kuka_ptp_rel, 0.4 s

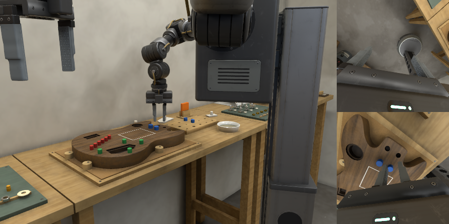R joints 92 53 -118 132 -69 -16 62, 362 -332 106, 1 0 -100, -97 -23 -1, 28. L joints 3 132 5 131 -65 36 140, 322 462 402, 0 0 -100, 0 -100 0, 110. Torso joints 835. Base. Camera 33 863 443, 23 -94 -24, -97 -23 -1

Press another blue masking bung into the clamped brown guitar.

R: PTP_REL {A1 2.37, A2 18.31, A3 -0.86, A4 -0.57, A5 -1.60, A6 1.13, A7 -18.39}
R: GRIP(36.3)
L: PTP_REL {A1 -0.11, A2 -0.29, A3 -0.45, A4 -0.45, A5 -0.14, A6 -0.21, A7 -0.70}
